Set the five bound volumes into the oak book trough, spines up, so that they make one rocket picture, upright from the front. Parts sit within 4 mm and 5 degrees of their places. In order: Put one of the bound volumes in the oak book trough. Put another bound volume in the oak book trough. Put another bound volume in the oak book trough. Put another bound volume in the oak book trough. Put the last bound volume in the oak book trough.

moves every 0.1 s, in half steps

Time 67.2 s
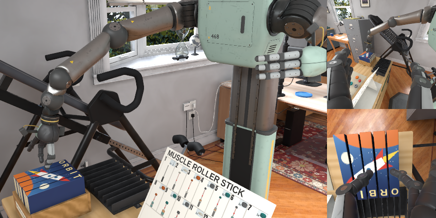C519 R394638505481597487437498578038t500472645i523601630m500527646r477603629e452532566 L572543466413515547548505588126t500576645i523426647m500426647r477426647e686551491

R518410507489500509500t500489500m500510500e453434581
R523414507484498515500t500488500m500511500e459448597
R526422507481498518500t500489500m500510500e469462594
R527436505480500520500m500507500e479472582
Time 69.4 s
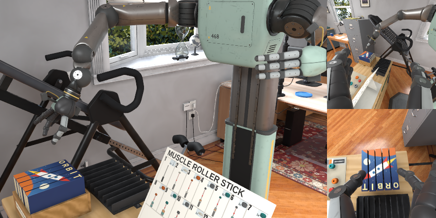C519 R401614506456582463437501578069t500456645i523603629m500542646r477603629e441518599 L572543467413516547548505588126t500576645i523426647m500426647r477426647e686550490

hold
hold
hold
hold
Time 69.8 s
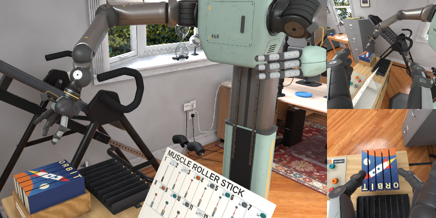C519 R401614506456582463437501578069t500456645i523603629m500542646r477603629e441518599 L572543467413516547548505588126t500576645i523426647m500426647r477426647e686550490

done
